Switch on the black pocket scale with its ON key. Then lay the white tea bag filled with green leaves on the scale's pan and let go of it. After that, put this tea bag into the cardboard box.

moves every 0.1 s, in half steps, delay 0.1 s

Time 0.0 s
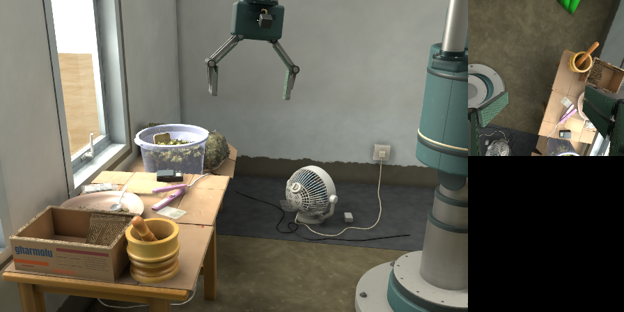C521 R509568527492599488402490485164e603375572

hold
R500504500
R500514500e500514500
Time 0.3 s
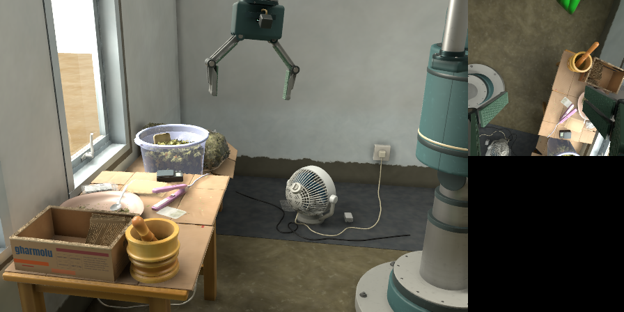C521 R509568527492599488402490485164e603376571

R500528500e502530501
R500540500e500542500
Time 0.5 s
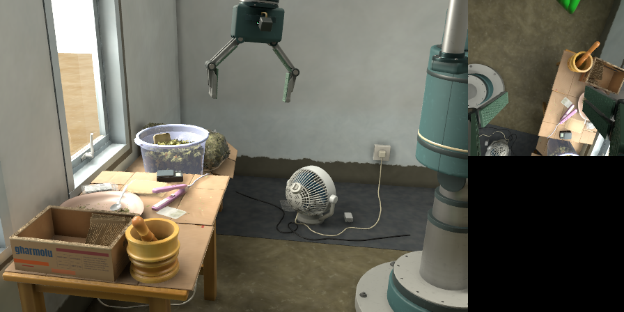C521 R509571527492599488402490485164e603379571

R500550500e496546499
R500552500e491546496
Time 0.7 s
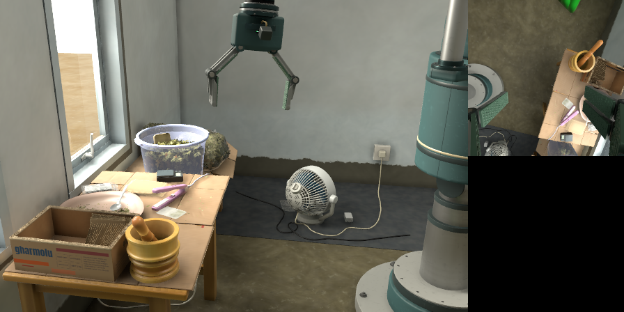C521 R509577526492599488402490485164e603384571

R500544500e496542499
R501538502e502540501
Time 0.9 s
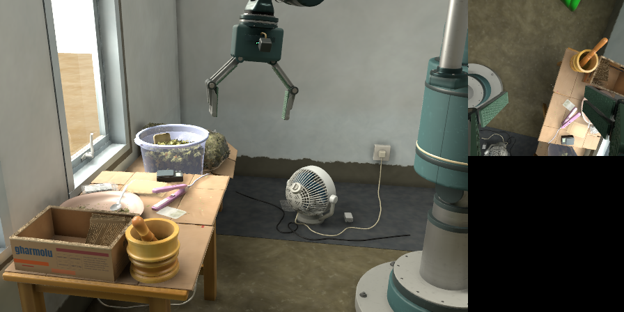C521 R509582526492599488402490485164e602389571

R500540500e500542500
R500544500e500542500
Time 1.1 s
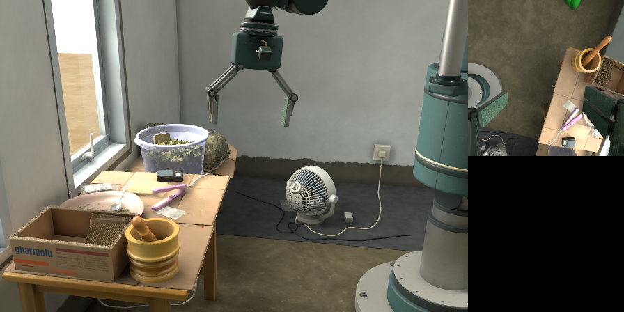C521 R509587527492599488402490485164e602394571

R500540500e498540499
R500540500e500540500
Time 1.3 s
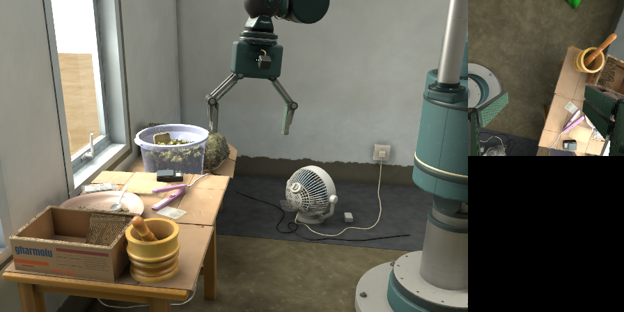C521 R509591527492599488402490485164e602398571

R500540500e500540500
R500538500e502538501
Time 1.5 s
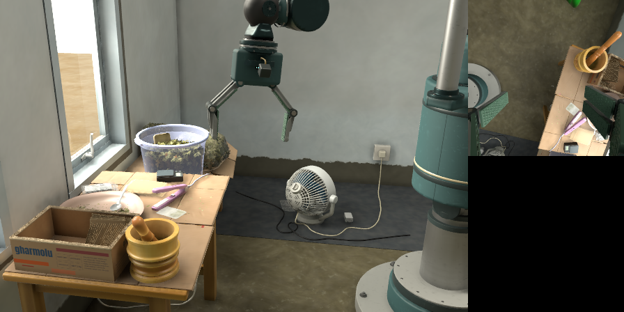C521 R509596527492599488402490485164e602403571

R500528500e507534504
R500518500e512524505
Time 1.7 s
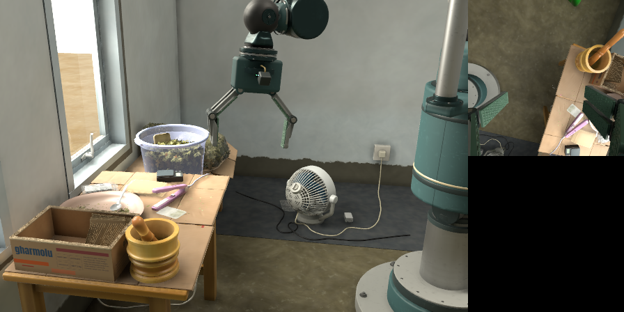C521 R509600526492599488402490485164e603407571

Re507510502
hold
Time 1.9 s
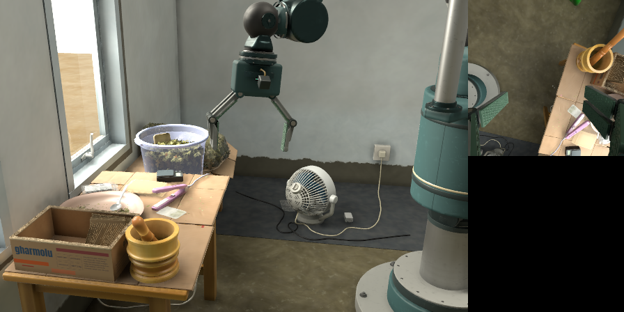C521 R509600527492599488402490485164e604408572

R500500500
hold
hold
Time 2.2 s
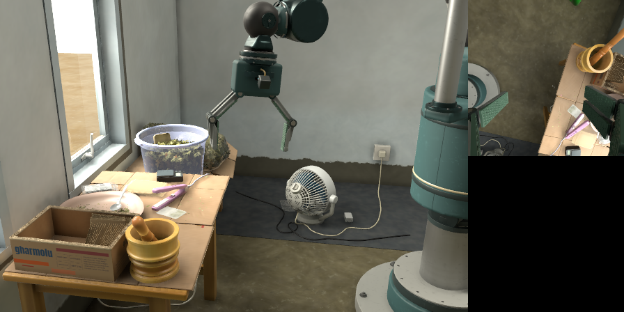C521 R509600527492599488402490485164e604408572

R495502512503486503492
R488504524508468506478
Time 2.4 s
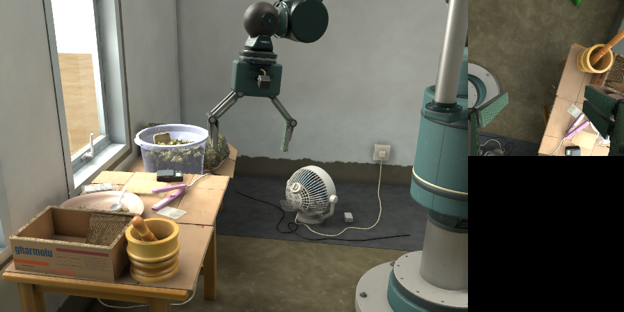C521 R508600528491599489403489480164e603408572

R483506536510456508500
R480508543513446511460
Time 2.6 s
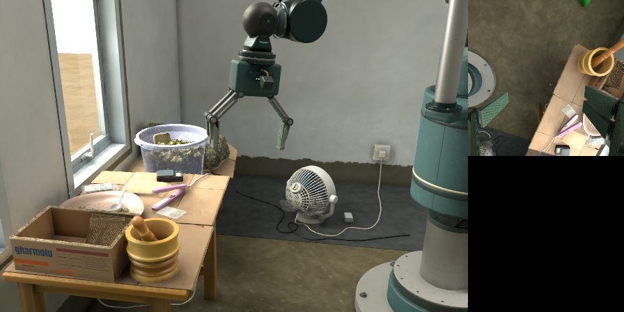C521 R507601531490599491408487463162e603408573

R479508551518436514462
R476508556521430515461
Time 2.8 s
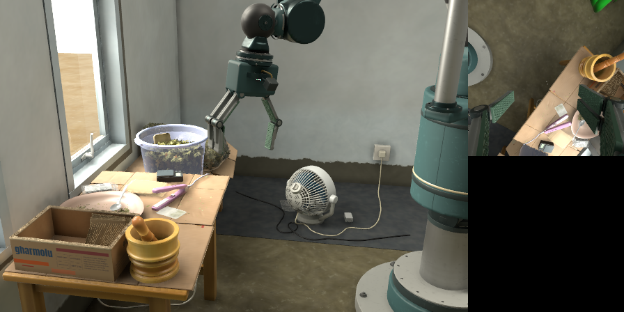C521 R504602537487599494421486441125e602408574

R473508561521428515500
R473508561523426515478
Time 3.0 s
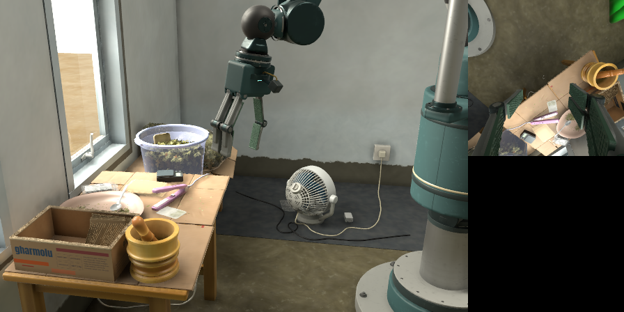C521 R501603544483598496441487420106e601409576

R475508561525426514500
R477510560524428512477
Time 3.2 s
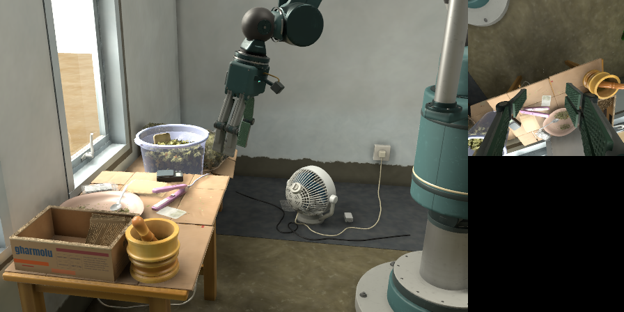C521 R498604551478598499468492406088e600409578

R477510560526428514500
R479510560528428513479
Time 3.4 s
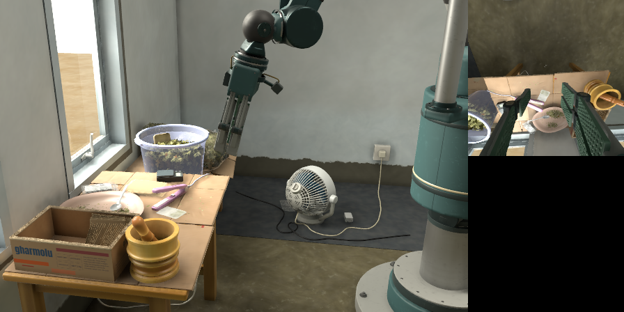C521 R495605557474596500496499400071e598409580

R481510561532430512500
R482512563534430511480
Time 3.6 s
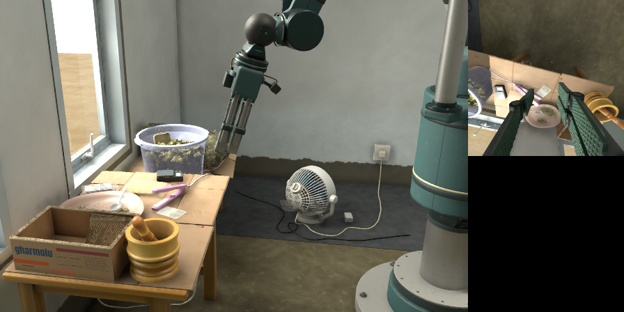C521 R493606564469595503524511404054e597410581

R483512560534430511500
R483512560536432511483
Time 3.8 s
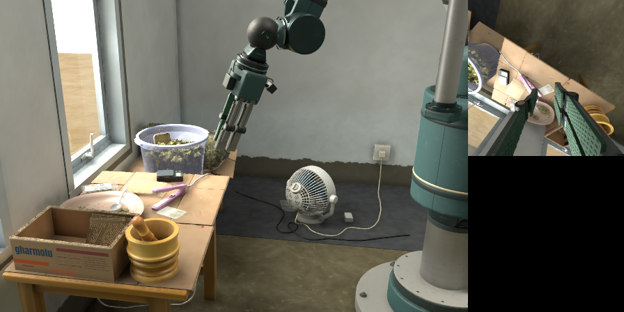C521 R491607571463593505549524416038e595411583

R486512562538432510500
R488512561538434510487
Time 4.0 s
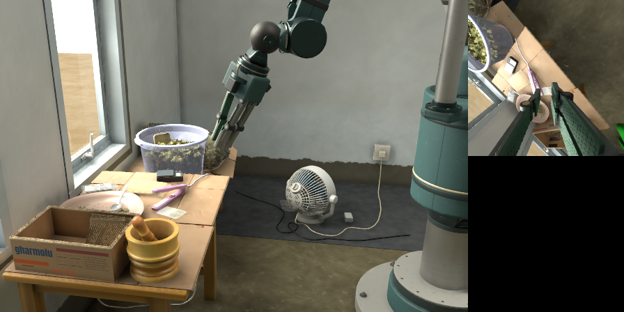C521 R489609578458590507568537436025e593412585

R488514561539434508500
R486516562540432504494
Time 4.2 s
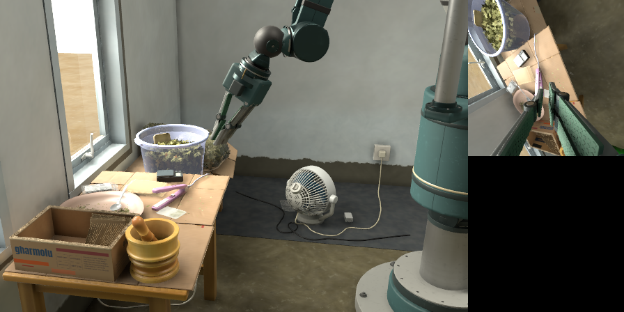C521 R488610585452588508580547462013e590414588

R483516560540434502500
R483516560539434500495
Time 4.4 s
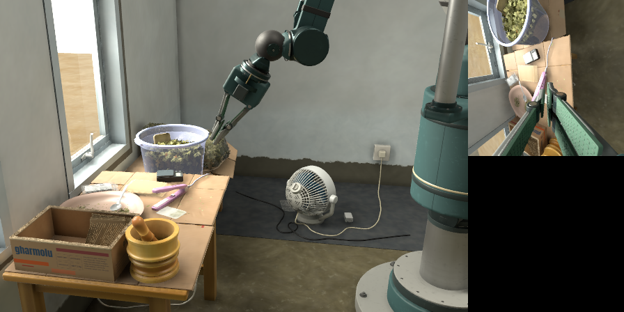C521 R486612592449586508586551492005e587415592

R483518560543434497500
R484518562545436496500
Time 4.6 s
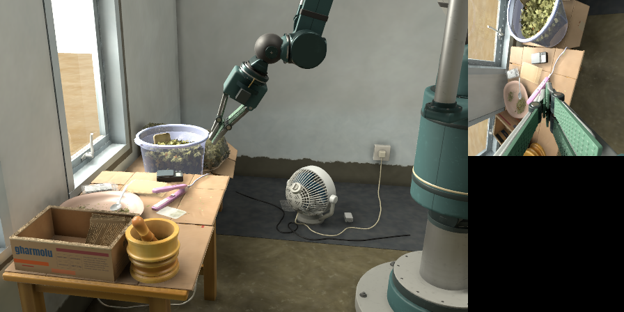C521 R484614599448585508584549522000e584417595

R481520561544436494500
R481520561544438492500
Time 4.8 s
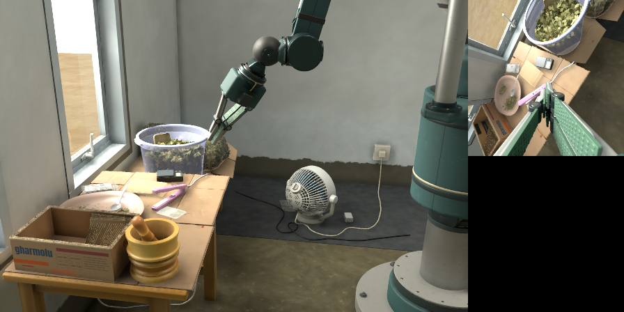C521 R482616606447585509576542550000e581420599

R481518559545440492500
R482518557545442490500
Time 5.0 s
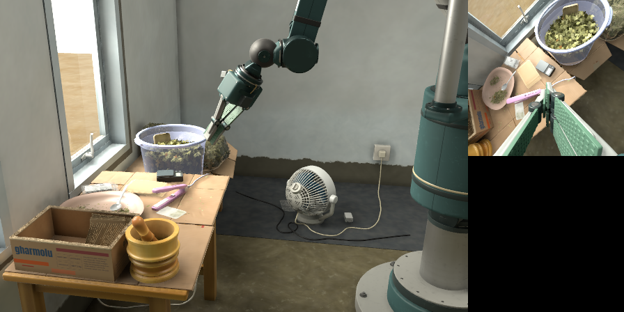C521 R480618612447584510562530573000e578422603

R485518552541448491500
R486514541533456493500
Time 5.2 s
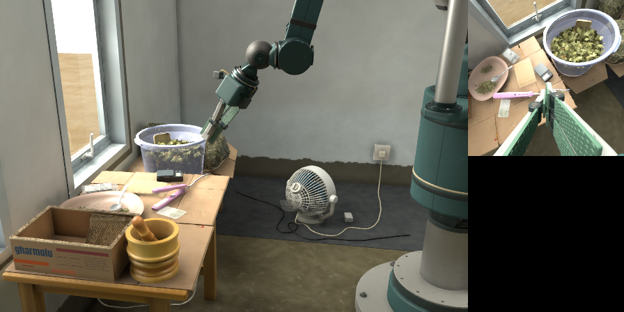C521 R478620618448585512545515588000e576424605

R488510532526466495500
R492508525520476497500
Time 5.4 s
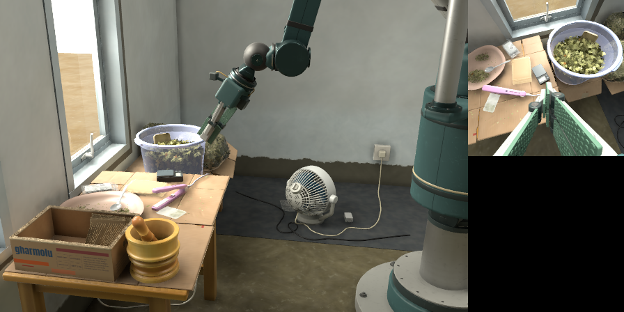C521 R477622622448584513532505595000e574425607

R497504513512488499500
hold
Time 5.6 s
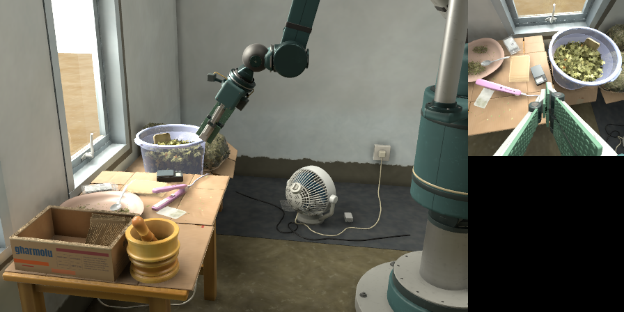C521 R476622624447584514526500596000e574426608

hold
hold
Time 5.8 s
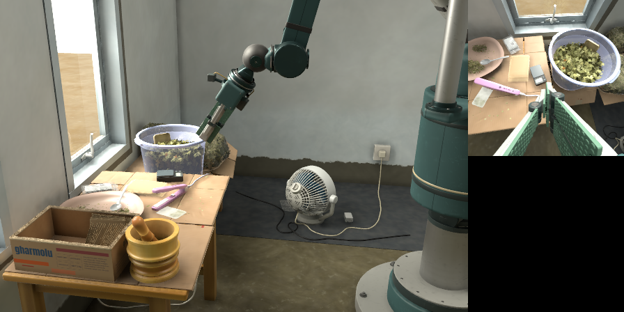C521 R476622624447584515527500596000e574426608

R486512502
R470522504
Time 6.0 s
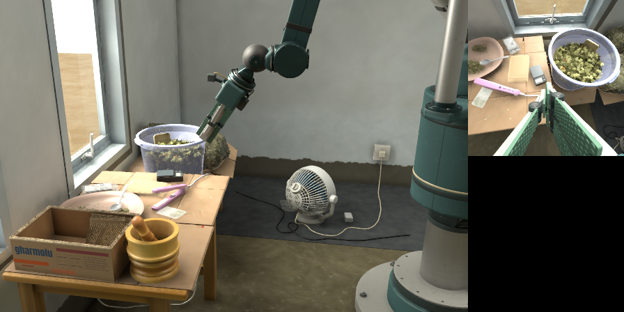C521 R475623624447584515527500596000e572427608

R458532507501500502500
R455536508
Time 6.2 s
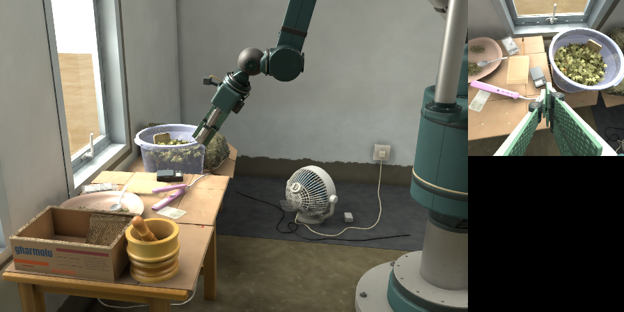C521 R471626624447583515527500596000e569431608

R444544509501500502500
R438546508
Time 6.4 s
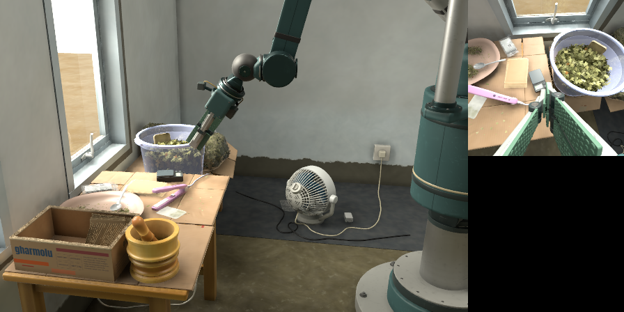C521 R464631625446583515527500596000e563436609

R439550510501500502500
R444548509501500504500
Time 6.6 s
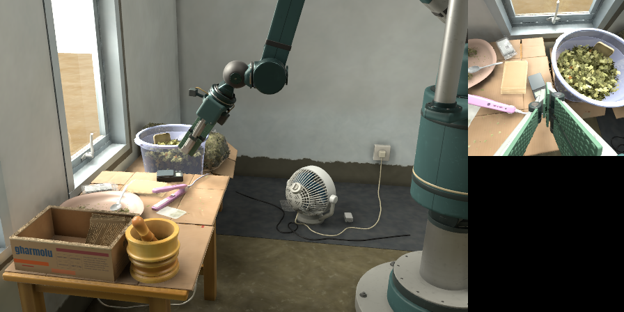C521 R457637627446583515527500596000e558442610

R456544508
R471540506
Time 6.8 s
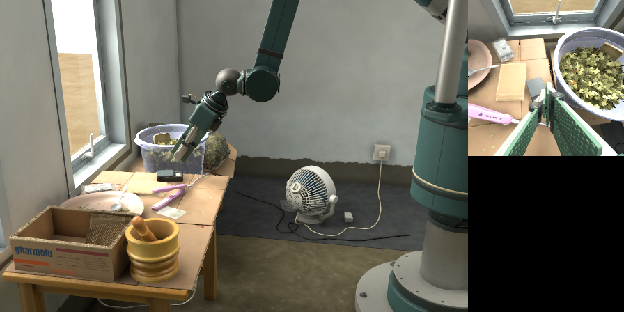C521 R452642627445582515527500596000e554448610

R482534503
R490530501
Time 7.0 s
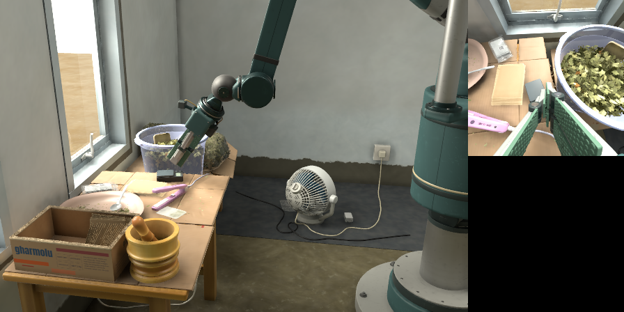C521 R450646628445582515527500596000e551452611

R496520501
R498510501
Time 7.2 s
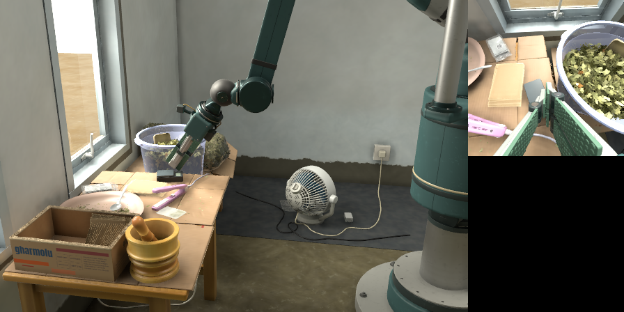C521 R449649628445582516527500596000e549454611

R500506500
hold
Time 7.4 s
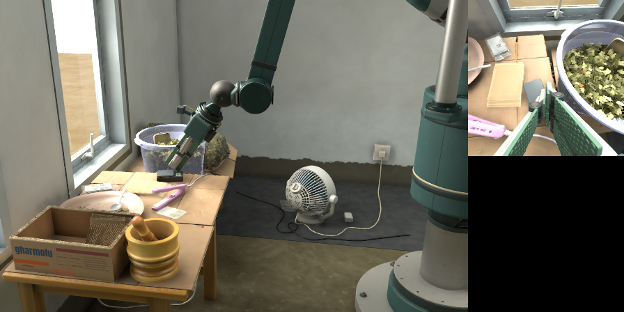C521 R449649628445582516527500596000e549454611

hold
hold
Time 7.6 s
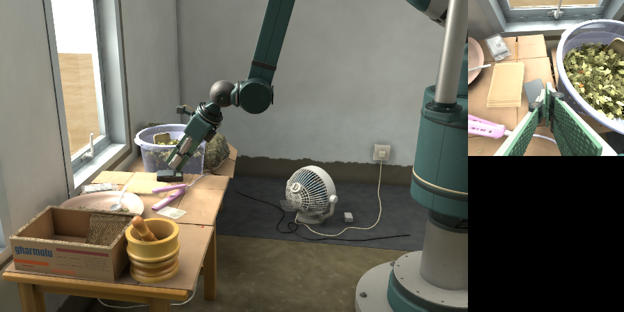C521 R449649628445582516527500596000e549454611

hold
R499492498
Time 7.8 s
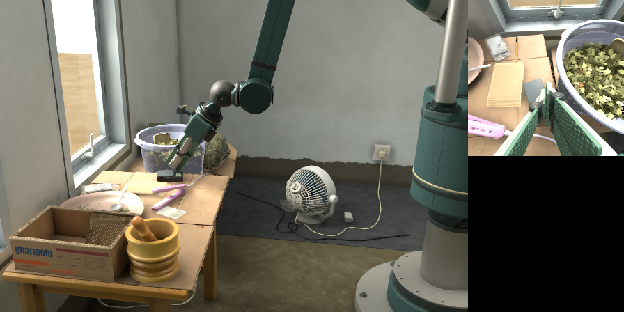C521 R449649628445582516527500596000e549454611

R500476494
R502460485498500501500
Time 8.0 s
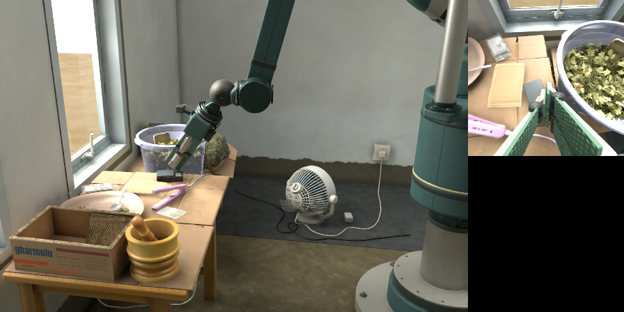C521 R449646627445582515527500596000e551452610

R502452477498502501510
R502450462496504499500
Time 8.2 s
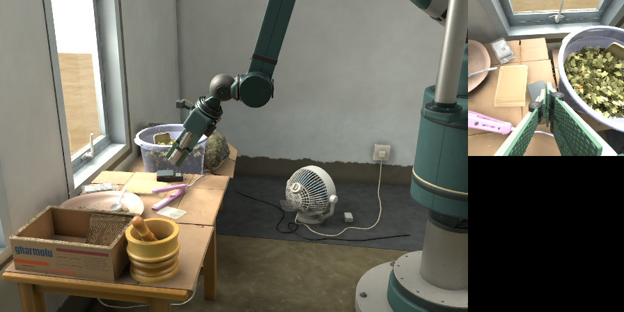C521 R450641625446583515527500596000e554447608

R502452446493504496522
R503458429490506494500
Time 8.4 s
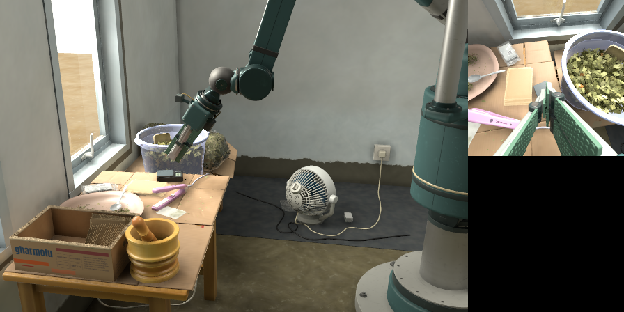C521 R450636619448584514529503596009e558442605

R505466418488508493525
R506472414487508491500
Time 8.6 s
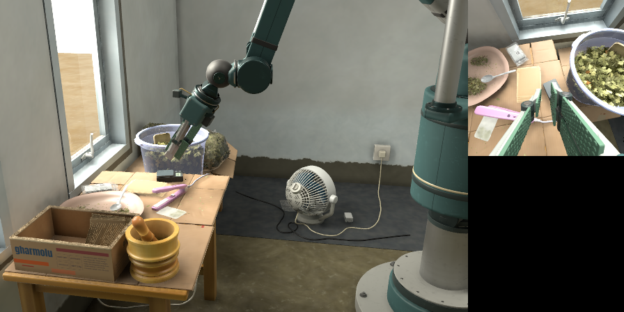C521 R451632610451586512533506594033e561438600

R506478415487506489509
R507484419488508485500
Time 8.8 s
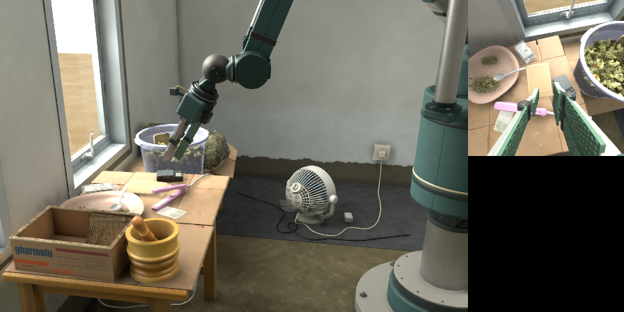C521 R451629600455589510536508593043e564435596

R504490424488508480505
R503496429492508477500
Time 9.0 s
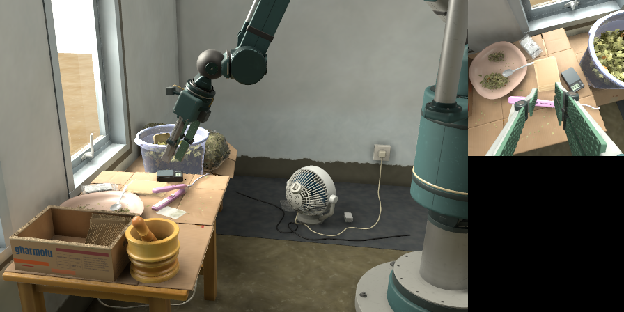C521 R452628592462592508540509591048e565434592

R505504434491508473505
R506508436492508471500
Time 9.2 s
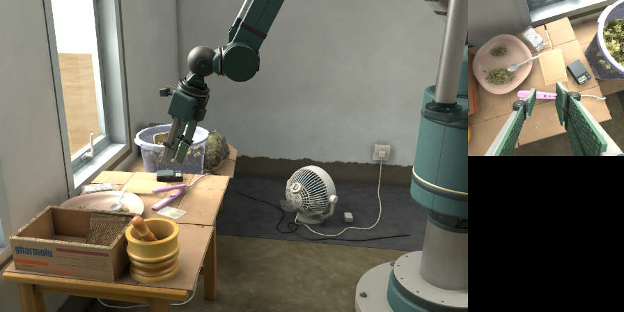C521 R453628584472596507544507589053e564435588

R504510439492508471503
R504514439493508473500
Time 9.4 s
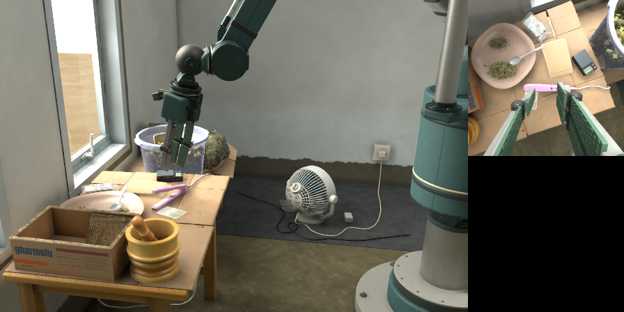C521 R453629577483598505548503588056e562438585

R503516441491508475500
R504520445493504481500
